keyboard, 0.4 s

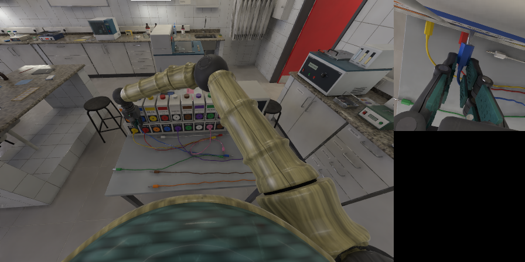R -379 602 609, -1 99 13, 100 0 6, 16. Camera 776, 0 74 67, 100 0 0

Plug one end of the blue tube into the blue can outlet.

> a1 r1 w21 i3 x16
